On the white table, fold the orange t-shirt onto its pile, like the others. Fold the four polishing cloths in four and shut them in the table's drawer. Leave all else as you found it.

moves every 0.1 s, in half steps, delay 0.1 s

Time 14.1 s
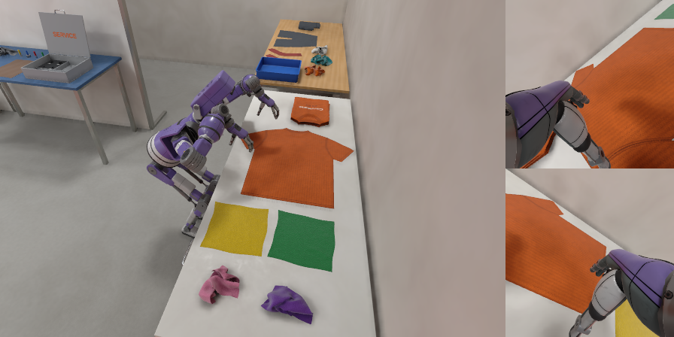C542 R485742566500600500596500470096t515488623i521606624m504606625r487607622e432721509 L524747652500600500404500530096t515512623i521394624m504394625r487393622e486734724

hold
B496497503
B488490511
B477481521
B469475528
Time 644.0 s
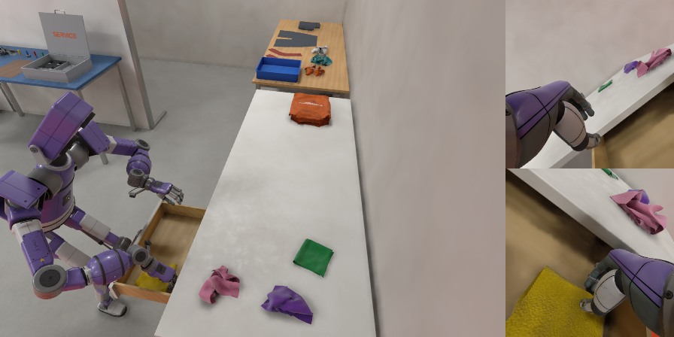C542 R407813411491600501598509481022t515528624i521565625m504566625r488566622e330741370 L409773490556582489422557526040t515481624i521425625m504425625r488424621e343758574

R498456501500500494500 L531496485504506499500
R496450500 L538496482505508496500
R493446498499500496500 L542494480503506497500
R489446498 L544494480503506497500
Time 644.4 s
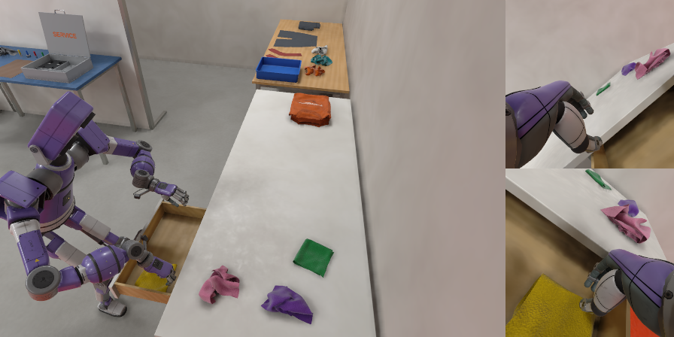C542 R407803411495600501598505481022t515528624i521565625m504566625r488566622e328737367 L416772486557581489424557531044t515482624i521424625m504424625r488423621e348758571

R486448497499500498500 L546492479505506496500
R489450498499500498500 L546492479505506496500e529492481
R490450497501500497500 L546494481503506497500e529490481
R492450495 L544494482501506497500e525494482
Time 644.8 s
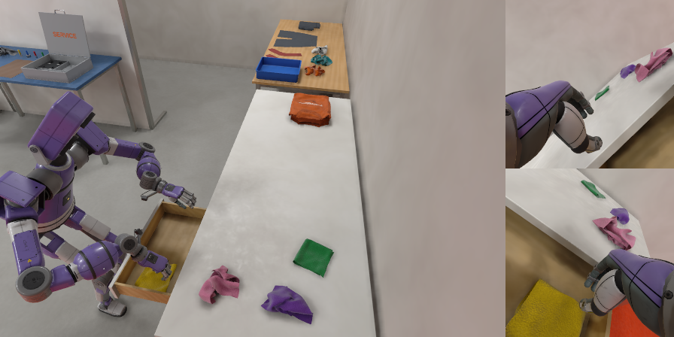C542 R404792411497600501598503481022t515528624i521565625m504566625r488566622e326733364 L426771482559580489427558536044t515482624i521424625m504424625r488423621e354757566

R493448492499500498500 L544496482501504497500e524494478
R492448490 L544496482501504497500e524494478
R493450488 L544496482504504499500
R493450486500498500500 L543494484504504499500
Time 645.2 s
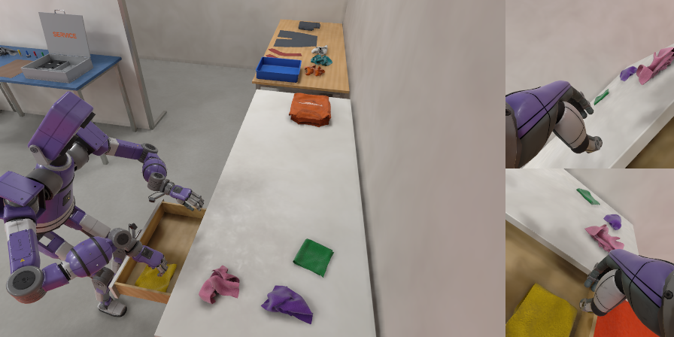C542 R403781409498600500598502481022t515528624i521565625m504566625r488566622e324728361 L436770478559580489429558539044t515482624i521424625m504424625r488423621e359756561

R492450484 L543494484
R491450482499500498500 L544496486502504499500
R493452481 L543496484502504499500
R494450479 L543496484501504497500
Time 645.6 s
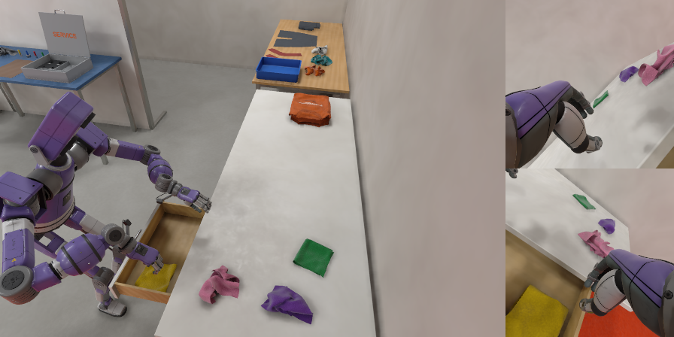C542 R401770405499600500598501481022t515528624i521565625m504566625r488566622e320723359 L446769474559580488430558542044t515482624i521424625m504424625r488423621e364754556

R494456479500500500500 L538498486501504497500
R496462482e486476490 L533498490504502499500
R495472487499500498500 L525498493502502499500
R498480490 L518498496
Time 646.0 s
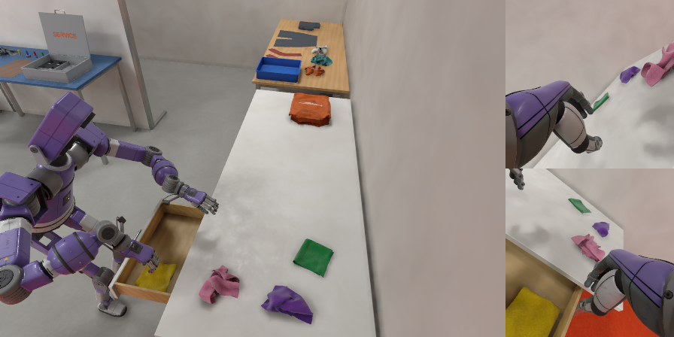C542 R400762401500600500598500481022t515528624i521565625m504566625r488566622e317719357 L453768472560579489432558545044t515482624i521424625m504424625r488423621e367752552

R498490494 L508500497
L504498499
R500500500
hold
hold
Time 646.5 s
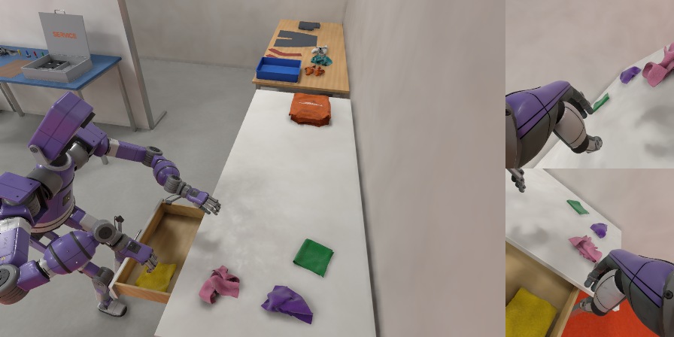C542 R400760400500600500598500481022t515528624i521565625m504566625r488566622e317718357 L454768471560579488432558545044t515482624i521424625m504424625r488423621e368752551

B506501494
B518503484
B531505473
B542507464
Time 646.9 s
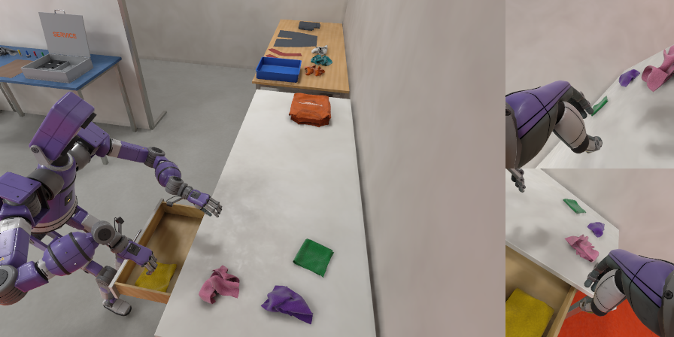C542 R403760395501600500597499477022t515528624i521565625m504566625r488566622e318718355 L460768464560579486434558547044t515482624i521424625m504424625r488423621e377752547

B551508455
B558509448
B563509444
B565509442
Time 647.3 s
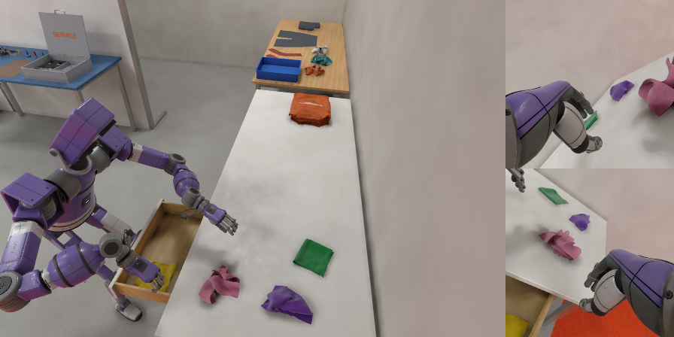C542 R413760376500600500593500463022t515528624i521565625m504566625r488566622e324718349 L480768436557579477442558557044t515482624i521424625m504424625r488423621e410752531

B564508443
B559508448
B553507454
L496498501 B544507460
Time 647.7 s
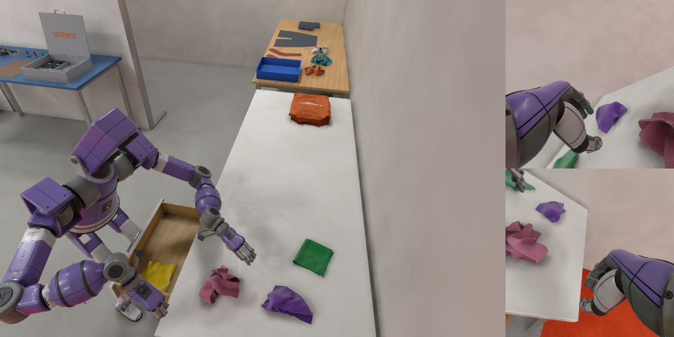C542 R421760354500600500586500449022t515528624i521565625m504566625r488566622e328718341 L496768402552579468451558565044t515482624i521424625m504424625r488423621e442752507

B532505471
B520503482
B509501492
hold
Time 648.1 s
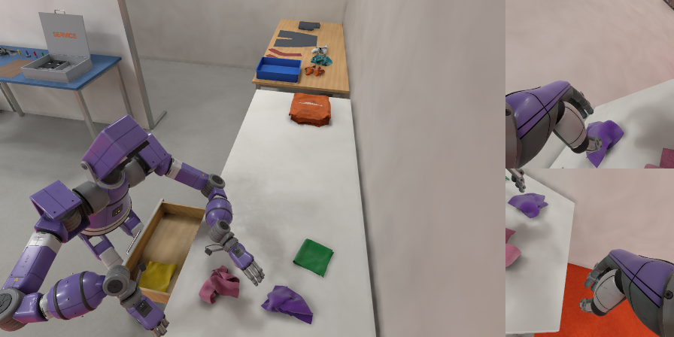C542 R423761345500600500583500444022t515528624i521565625m504566625r488566622e330718338 L501768388550579465455558568044t515482624i521424625m504424625r488423621e454752496

hold
hold
hold
hold
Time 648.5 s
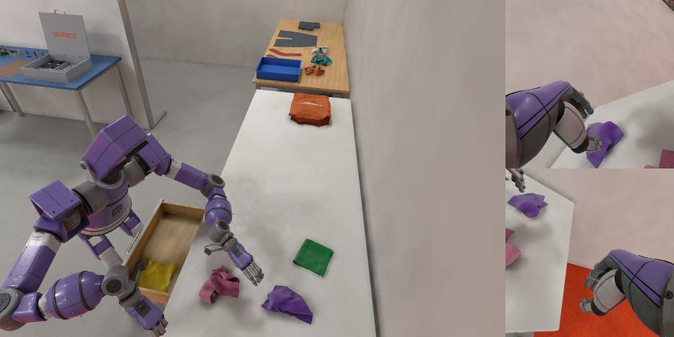C542 R423760345500600500583500444022t515528624i521565625m504566625r488566622e329718338 L501768389550579465455558568044t515482624i521424625m504424625r488423621e453752497

L505500509t500499500r500503500
L511500519499498503500t501491500i500504500m500502500
L519500529498496505500t500498500i500502500r500502500
L526500537498494505500t500494500i500504500r500501500
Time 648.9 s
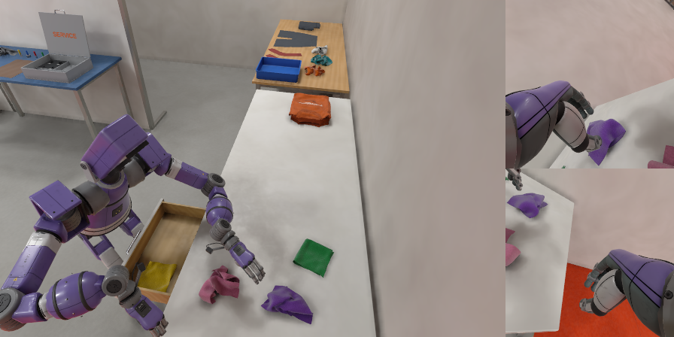C542 R423760345500600500583500444022t515528624i521565625m504566625r488566622e330718338 L503768393549580465453558567037t515477624i521426625m504425625r488426621e454751500

L534500545496492508500t500502500i500501500m500502500
L538500552496492508500
L540502551496492508500i500499500
L542502551496492508500
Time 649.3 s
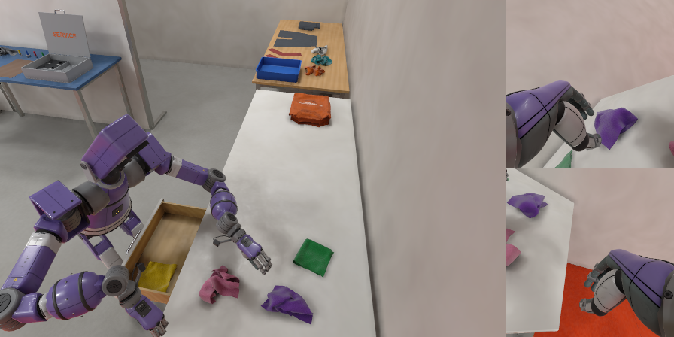C542 R423760345500600500583500444022t515528624i521565625m504566625r488566622e330718338 L511768403547581466447557563037t515479624i521427625m504427625r488426621e454750507

L543502548496492508500e505480532
L543502548496492508500
L545502547496492508500
L544502544496492508500
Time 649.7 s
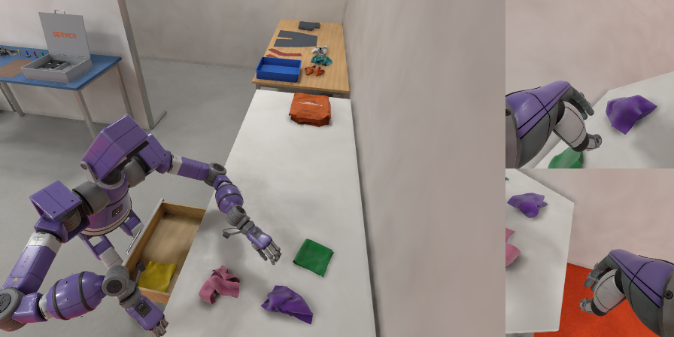C542 R423760345500600500583500444022t515528624i521565625m504566625r488566622e330718338 L520769413544583466440555558037t515479624i521427625m504427625r488426621e455746513

L546502545496492508500
L545502541497492510500
L547504542499492509500
L548506538502494506500
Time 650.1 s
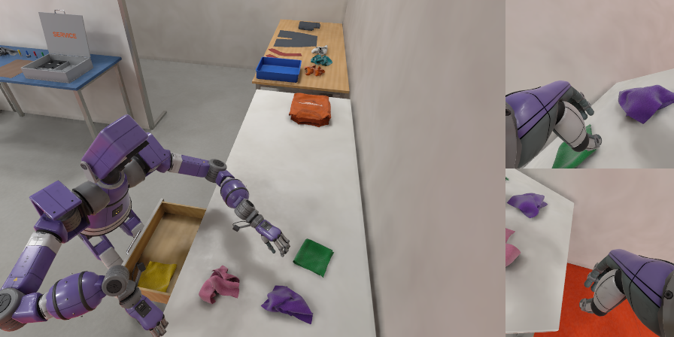C542 R423760345500600500583500444022t515528624i521565625m504566625r488566622e330718338 L530770422541585467433552553037t515479624i521427625m504427625r488426621e456743516

L548510538504494505500
L550512537505494507500
L551514534505494507500
L552516532504494505500
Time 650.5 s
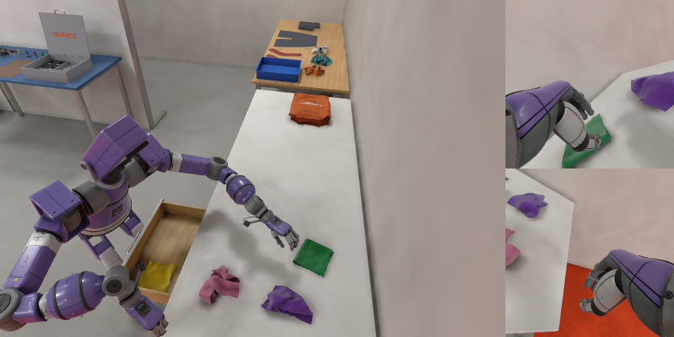C542 R423760345500600500583500444022t515528624i521565625m504566625r488566622e330718338 L540772430538588472429547552037t515479624i521427625m504427625r488426621e458739515

L552520530506494504500e514478480
L553522529507494506500e514474474
L551518528504496505500e514482467
L544518522502496506500e509490467
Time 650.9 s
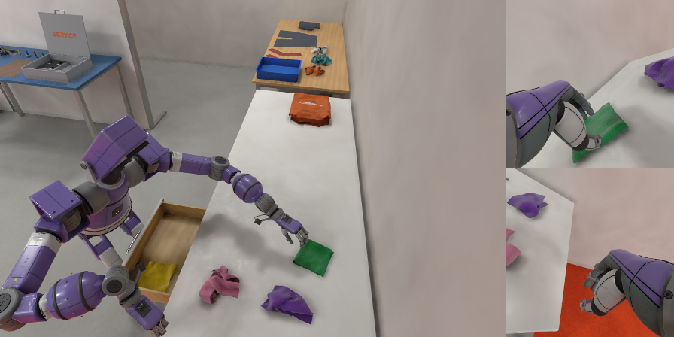C542 R423760345500600500583500444022t515528624i521565625m504566625r488566622e330718338 L551777437535590476425543551037t515479624i521427625m504427625r488426621e460734509

L533514515503496503500e508492469
L522508509
L513504506500498500500
hold
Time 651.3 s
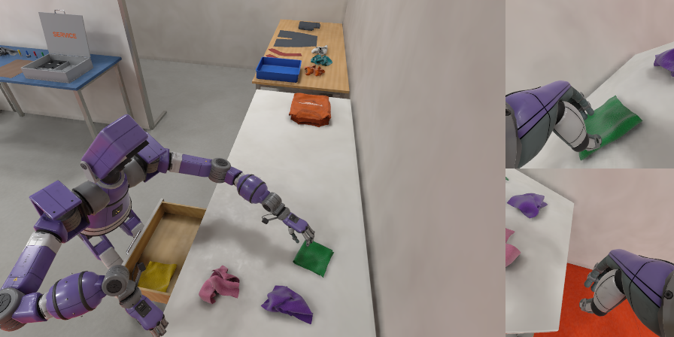C542 R423760345500600500583500444022t515528624i521565625m504566625r488566622e330718338 L557779439534591478423541550037t515479624i521427625m504427625r488426621e462733504

L500500500
hold
hold
hold
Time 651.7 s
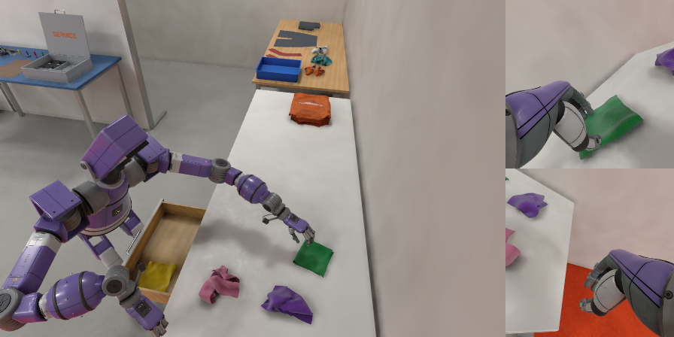C542 R423760345500600500583500444022t515528624i521565625m504566625r488566622e330718338 L557779439534591478423541549037t515479624i521427625m504427625r488426621e462733504

hold
hold
L499500503
hold
L500500500
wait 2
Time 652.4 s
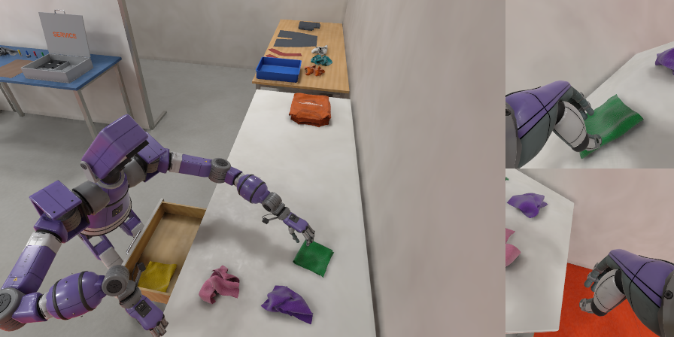C542 R423760345500600500583500444022t515528624i521565625m504566625r488566622e330718338 L557779439534591478423541549037t515479624i521427625m504427625r488426621e462733505

L500502500501500502500t500499500i500501500r500502500
L502508499503500503500t500491499i500505500m500502500
L505514496504500505500t500498500i500501500m499500500
L505520496504500505500t501490498i500506499m500503499
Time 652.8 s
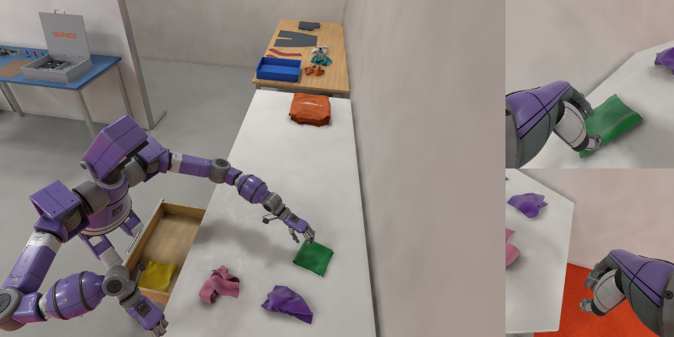C542 R423760345500600500583500444022t515528624i521565625m504566625r488566622e330718338 L557780439533592479423539550032t515475624i521429625m504428625r488428621e462733502

L505524496504500505500t500504501i500499500m500501500
L507524495505500507500
L507522495505500507500t499506501
L507522495505500507500
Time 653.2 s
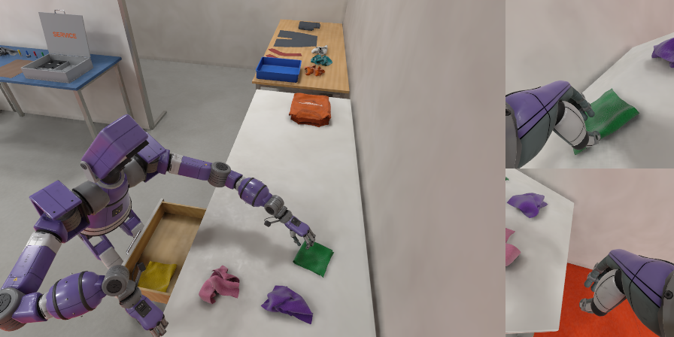C542 R423760345500600500583500444022t515528624i521565625m504566625r488566622e330718338 L558785438529594482421534551032t515477624i521429625m504429625r488428621e462734495

L505516496
L503510497501500504500
hold
L500502500
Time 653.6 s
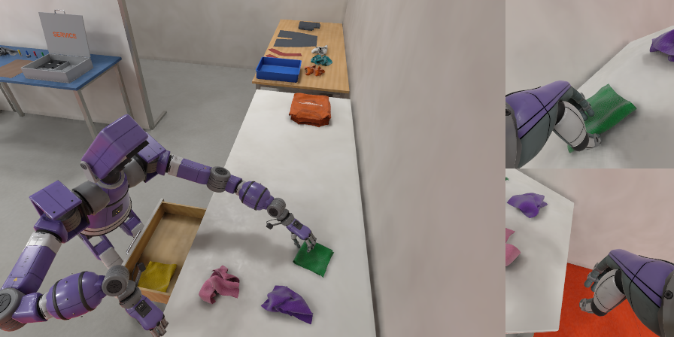C542 R423760345500600500583500444022t515528624i521565625m504566625r488566622e330718338 L559788438525595483420530552034t515478624i521429625m504429625r488428621e462734489

hold
hold
hold
hold
Le497512497
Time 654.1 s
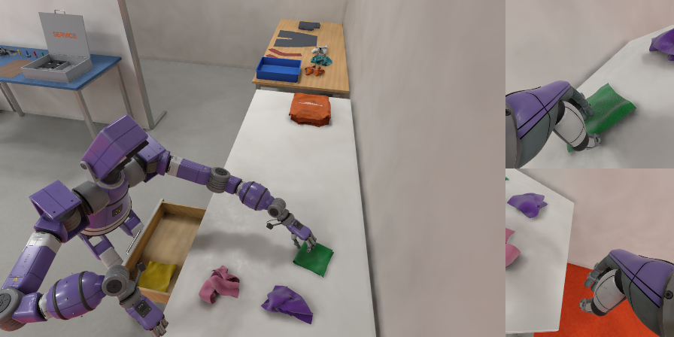C542 R423760345500600500583500444022t515528624i521565625m504566625r488566622e330718338 L558788438525595483420530552034t515478624i521429625m504429625r488428621e462734489

hold
Le495516491
hold
Le495514491
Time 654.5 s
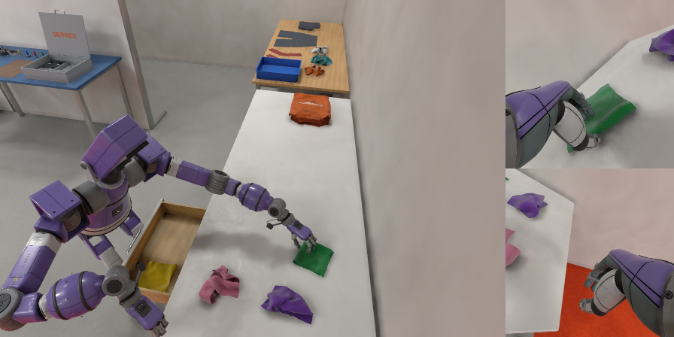C542 R423760345500600500583500444022t515528624i521565625m504566625r488566622e330718338 L558788438525595483420530552034t515477624i521429625m504429625r488428621e461737488

hold
Le494512489
Lt500496500i500504500m500504500r500504500
L502502499
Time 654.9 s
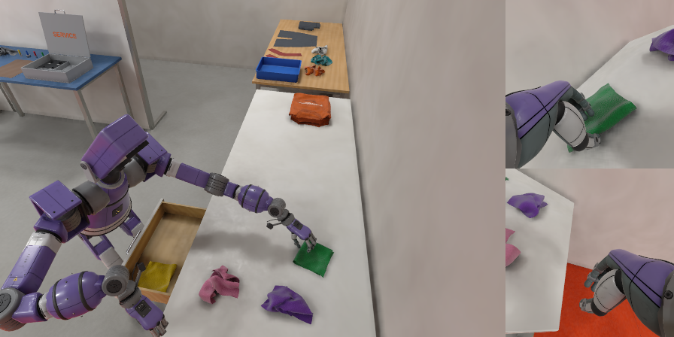C542 R423760345500600500583500444022t515528624i521565625m504566625r488566622e330718338 L558788438525595483420530552033t514477624i521429625m504429625r488429621e460739486

L504502500t501496500i500505500m500504500r500505500e499498485
L504502499t500496500i500505500m500504500r500504500
L501504497i500505500m500504500r500504500
L502502499502500499500t500497500i500505500m500504500r500504500
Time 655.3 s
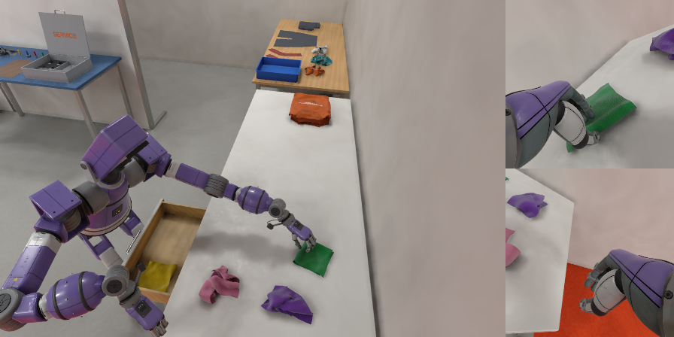C542 R423760345500600500583500444022t515528624i521565625m504566625r488566622e330718338 L559788438525595483420530552021t515472624i521436625m504435625r488434621e460738484

L504504499t500497500i500505500m500504500r500504500
Lt500497500i500505500m500504500r500504500
L501504497t500497500i500505500m500504500r500504500
L502504499t500497500i500505500m500504500r500505500
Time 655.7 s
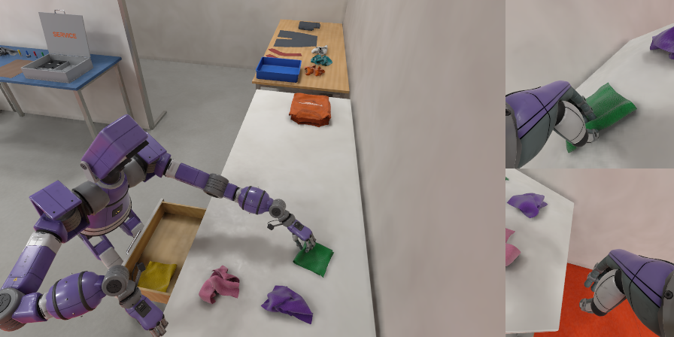C542 R423760345500600500583500444022t515528624i521565625m504566625r488566622e330718338 L559789438526595484420530552013t515468624i521441626m504440625r488439621e460736482

L502504499501500502500t500497500i500506500m500504500r500505500e506468475
L502506499t500497500i500506499m500504500r500505500e504466475
Lt500497500i500506499m500505500r500505500e501480485
Lt500497500i500506499m500505500r500505500
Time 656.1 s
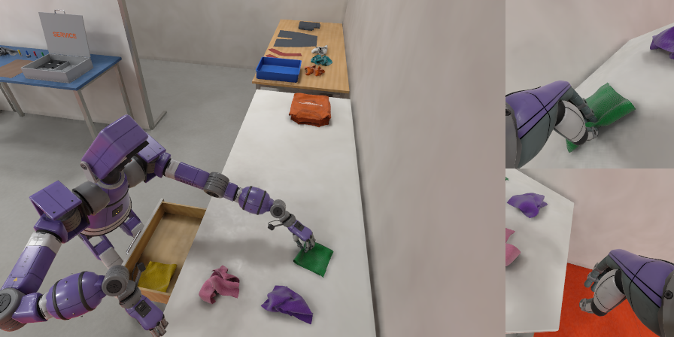C542 R423760345500600500583500444022t515528624i521565625m504566625r488566622e330718338 L560789437525596484420529552005t515465624i521447625m504444625r488445622e461730478

Lt500497500m500505500r500505500
L500504500t500496500i500505499m500505500r500505500
Lt500499500i499505499m500506500r500505500
Lm500506500
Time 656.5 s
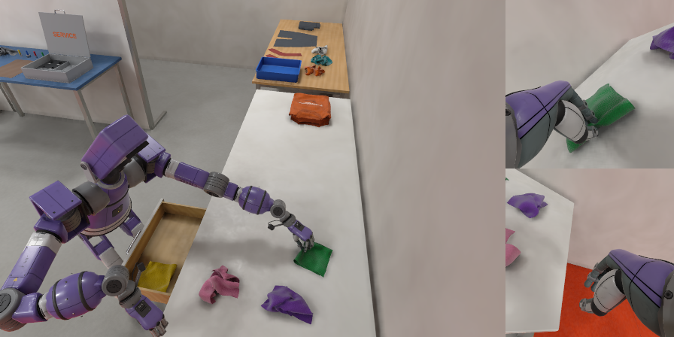C542 R423760345500600500583500444022t515528624i521565625m504566625r488566622e330718338 L560789437525596484420530552002t515466625i522449626m504448626r488451622e461730477

Lt501486496i499509497m500505497
Lt503471489i498515493m501508494
Lt505460480i497522489m501511492
Lt505461480
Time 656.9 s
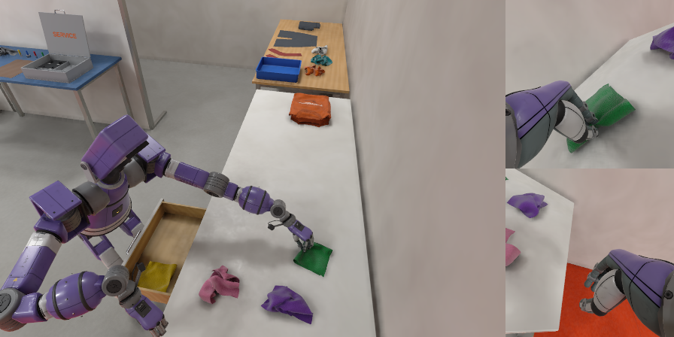C542 R423760345500600500583500444022t515528624i521565625m504566625r488566622e330718338 L560789437525596484420530552000t515465625i523451625m505450625r488453622e461730477

Li495521489
Li496522489
Lt505461481m501512494
Lt505462481
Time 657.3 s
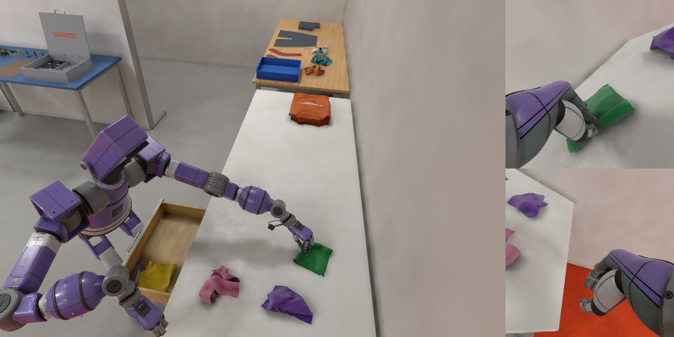C542 R423760345500600500583500444022t515528624i521565625m504566625r488566622e330718338 L560789437525596484420530552000t515464624i522449626m504450625r488453622e461730477

hold
hold
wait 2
L501504504499500498500e496526518
L500502504499498496500e491550540
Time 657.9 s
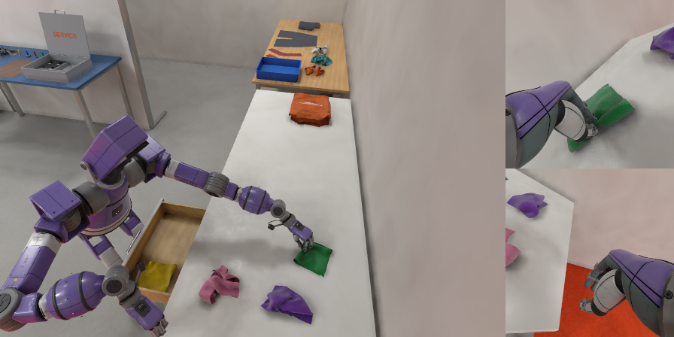C542 R423760345500600500583500444022t515528624i521565625m504566625r488566622e330718338 L560789437525595484420530552000t515464625i522449626m506449626r488453622e461732479

L495496510498498494500e488564560
L486494509495498491500e484564572
L481492511492498490500
L476492511493498492500
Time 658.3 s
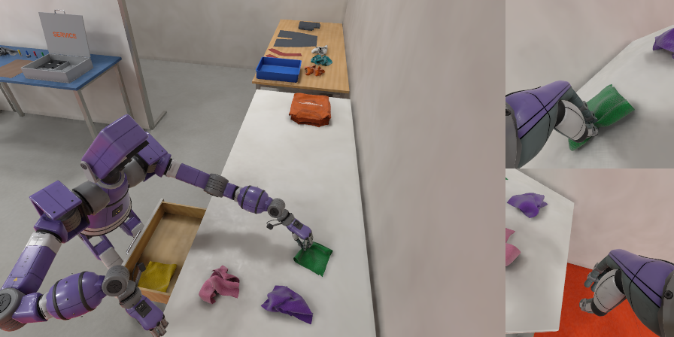C542 R423760345500600500583500444022t515528624i521565625m504566625r488566622e330718338 L559788439530594482421535550000t515464625i522449626m506449626r488453622e458744492

L476492515493496494500
L475494520496492495500
L474496522498490494500
L474496522496492495500
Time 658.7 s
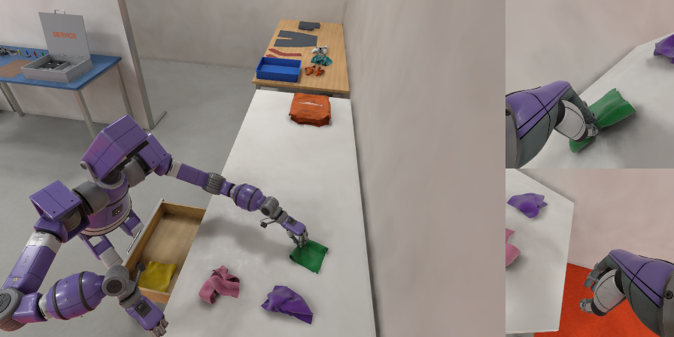C542 R423760345500600500583500444022t515528624i521565625m504566625r488566622e330718338 L554786443535591480420541545000t515464625i522449626m506449626r488453622e453752503

L480496520497494497500
L488498513499496498500
L494500507499498498500
hold
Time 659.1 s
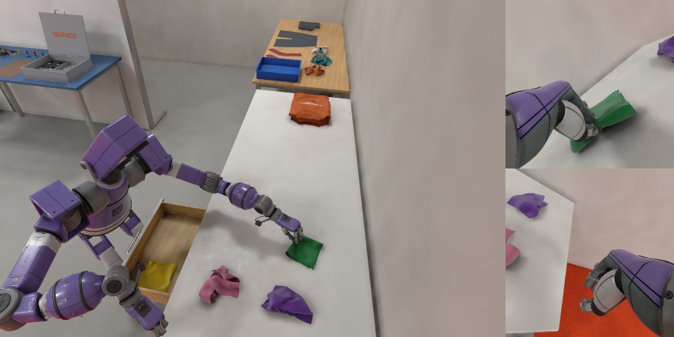C542 R423760345500600500583500444022t515528624i521565625m504566625r488566622e330718338 L550785446539590480420543541000t515464625i522449626m506449626r488453622e450755508

hold
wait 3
L499502498
hold
hold
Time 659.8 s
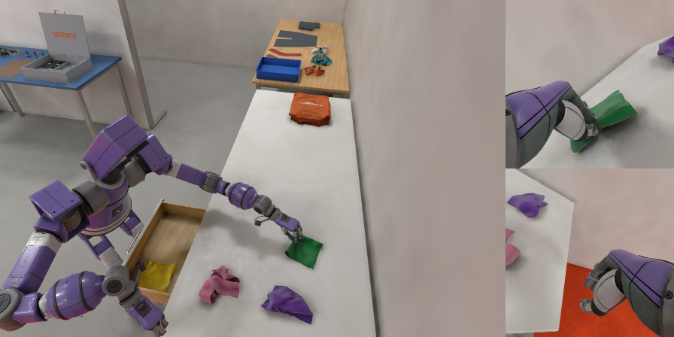C542 R423760345500600500583500444022t515528624i521565625m504566625r488566622e330718338 L550785446539590480420544541000t515464625i522449626m506449626r488453622e450755507

hold
Le507490506
Le513478517
L502498499e516470522
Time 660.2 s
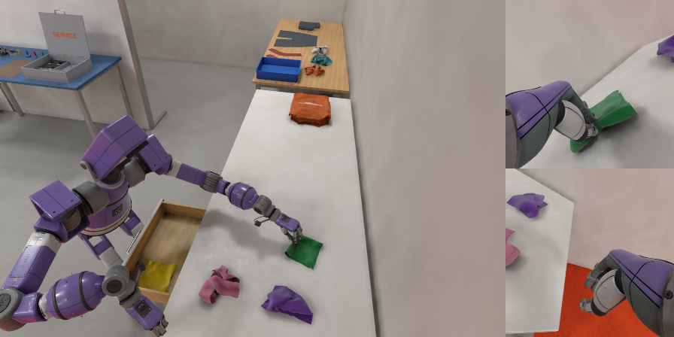C542 R423760345500600500583500444022t515528624i521565625m504566625r488566622e330718338 L550786446539590480420544541000t515464625i522449626m506449626r488453622e451753509

Le518466521
L500500500e516466520
Le515464518
Le514466514
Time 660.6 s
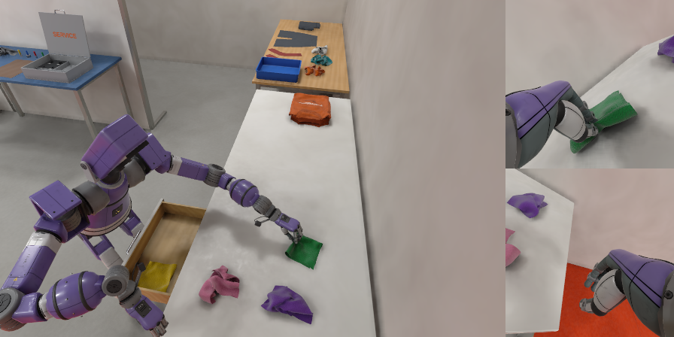C542 R423760345500600500583500444022t515528624i521565625m504566625r488566622e330718338 L550786446539590480420544541000t515464625i522449626m506449626r488453622e454746513

Le515466512
Le514466510
Le511470507
hold
